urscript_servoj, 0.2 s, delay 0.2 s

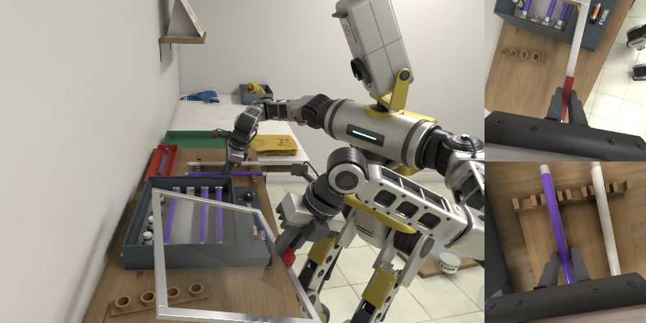R joints -26 76 22 139 -121 102 70, 293 -400 16, 14 -31 -94, -54 -82 20, 23. L joints 80 39 -61 91 -93 89 -66, 523 132 138, 20 -37 -91, -87 36 -34, 12. Torso joints 358. Base. Camera 925 504 569, -56 -72 -42, -80 60 3
servoj([-0.4477, 1.3207, 0.3821, 2.4184, -2.1204, 1.7885, 1.2248]) # right
rq_move(203) # right
servoj([1.3976, 0.6807, -1.0597, 1.5970, -1.6189, 1.5463, -1.1446]) # left
rq_move(228) # left
set_torso([0.358])
set_base([0.000, 0.000, 0.0000])

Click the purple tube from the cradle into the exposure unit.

servoj([-0.4304, 1.3237, 0.4105, 2.4271, -2.0865, 1.8204, 1.2222]) # right
rq_move(254) # right
servoj([1.3917, 0.6948, -1.0518, 1.6205, -1.6264, 1.5264, -1.1425]) # left
rq_move(255) # left
